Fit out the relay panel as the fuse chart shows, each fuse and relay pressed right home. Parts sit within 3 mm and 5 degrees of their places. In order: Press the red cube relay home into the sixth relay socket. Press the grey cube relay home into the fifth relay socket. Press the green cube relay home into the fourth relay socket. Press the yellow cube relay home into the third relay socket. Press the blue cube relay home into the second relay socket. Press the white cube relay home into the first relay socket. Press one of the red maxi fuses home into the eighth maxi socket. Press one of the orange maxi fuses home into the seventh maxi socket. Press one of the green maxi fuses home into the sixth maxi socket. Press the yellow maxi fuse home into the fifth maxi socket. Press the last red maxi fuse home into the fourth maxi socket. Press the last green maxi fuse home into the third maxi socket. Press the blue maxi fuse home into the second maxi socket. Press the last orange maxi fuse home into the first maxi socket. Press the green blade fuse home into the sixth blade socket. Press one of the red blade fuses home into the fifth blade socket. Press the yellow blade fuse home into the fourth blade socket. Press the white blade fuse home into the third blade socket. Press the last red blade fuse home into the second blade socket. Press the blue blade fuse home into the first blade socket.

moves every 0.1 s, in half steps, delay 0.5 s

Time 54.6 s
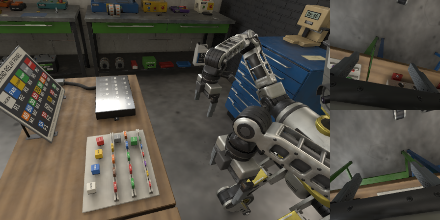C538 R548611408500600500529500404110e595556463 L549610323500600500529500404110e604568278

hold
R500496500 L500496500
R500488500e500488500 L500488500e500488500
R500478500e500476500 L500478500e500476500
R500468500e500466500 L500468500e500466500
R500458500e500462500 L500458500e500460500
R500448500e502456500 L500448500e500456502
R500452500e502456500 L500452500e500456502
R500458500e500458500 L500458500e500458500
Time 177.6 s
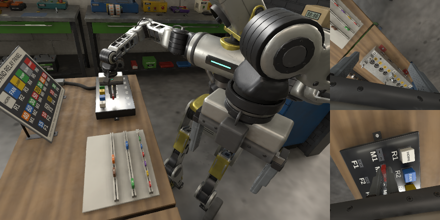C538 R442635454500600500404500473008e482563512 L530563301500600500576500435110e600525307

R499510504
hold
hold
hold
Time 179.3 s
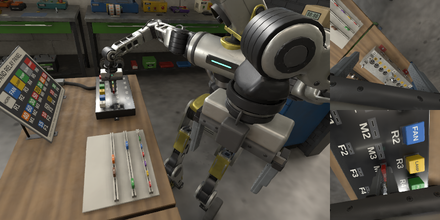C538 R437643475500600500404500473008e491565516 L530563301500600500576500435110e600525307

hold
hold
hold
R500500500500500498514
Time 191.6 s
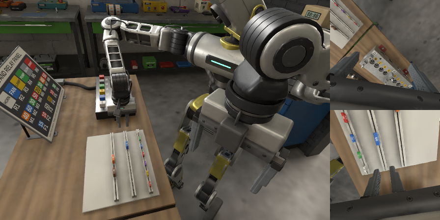C538 R466636397500600501404500473022e446555460 L530563301500600500576500435110e600525307

hold
hold
hold
R500512502
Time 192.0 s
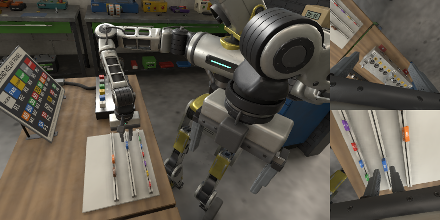C538 R470642384500600501404501473022e445557445 L530563301500600500576500435110e600525307

R500524502
R502530500
R500528500
R500520500
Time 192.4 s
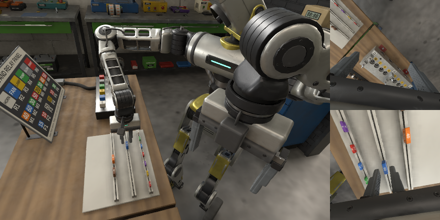C538 R470644384500600500404500473022e445558444 L530563301500600500576500435110e600525307

R500510500
hold
hold
R500500500500500500478
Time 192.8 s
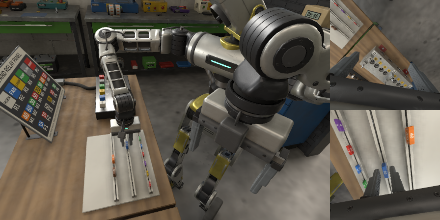C538 R470648384500600500404501473022e445560443 L530563301500600500576500435110e600525307

hold
hold
hold
hold
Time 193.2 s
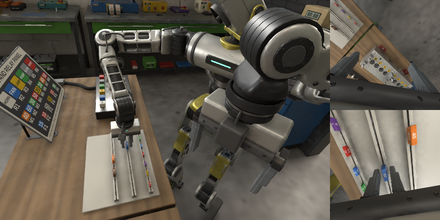C538 R470651384500600500404500473022e445562443 L530563301500600500576500435110e600525307

hold
R500486500
R500468502
R494446515
R487434535e498464554 Le500502500
R474446567e505472590
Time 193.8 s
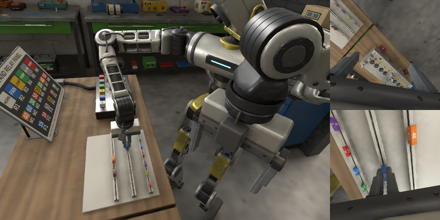C538 R470651384500600500404500473008e445562443 L530563301500600500576500435110e600525307

R462466598e517484622
R456484613e533500640
R455496617e549514638
R455500617e564520632
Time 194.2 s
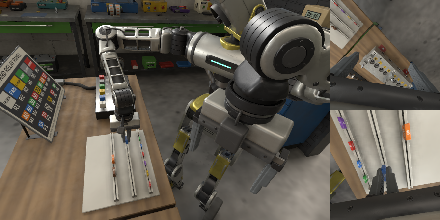C538 R469642386500600500404500473008e445559446 L530563301500600500576500435110e600525307

R453500617
R455502615
R456502613
R459504603
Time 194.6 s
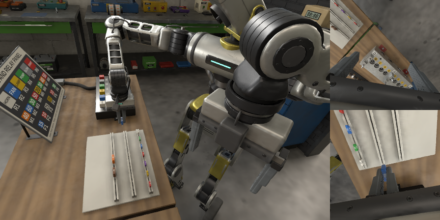C538 R461635408501600499404500473008e449555471 L530563301500600500576500435110e600525307

R465506590e564514547
R472510571e548510533
R481512552e530504518
R488514531e515504508
